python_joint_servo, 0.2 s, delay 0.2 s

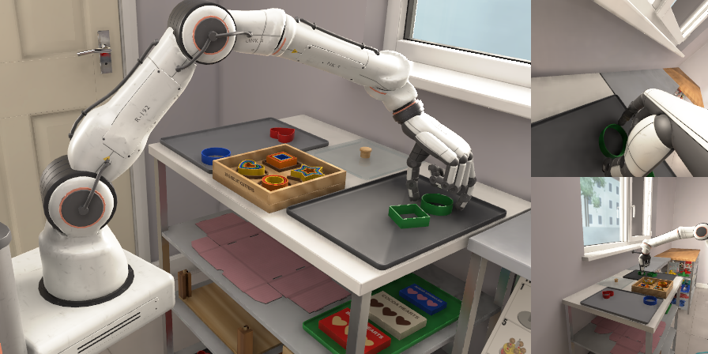R joints 27 34 76 -53 58 54, 674 -415 882, 1 -1 -100, 23 -97 2, 50, tips 21 17 177, 21 115 178, 9 61 105, -14 57 94, -30 56 84. Torso joints 384. Base. Camera -435 -804 1391, 72 57 -39, 63 -78 3
arm.servo_j([0.472, 0.593, 1.328, -0.931, 1.017, 0.944])
arm.gripper.move(0.050)
arm.move_thumb(0.021, 0.017, 0.177)
arm.move_index(0.021, 0.115, 0.178)
arm.move_middle(0.009, 0.061, 0.105)
arm.move_ring(-0.014, 0.057, 0.094)
arm.move_little(-0.030, 0.056, 0.084)
torso.move(0.384)
base.move(0.000, 0.000, 0.000)

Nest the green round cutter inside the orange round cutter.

arm.servo_j([0.471, 0.593, 1.330, -0.932, 1.014, 0.948])
arm.gripper.move(0.042)
arm.move_thumb(0.021, 0.023, 0.177)
arm.move_index(0.021, 0.110, 0.178)
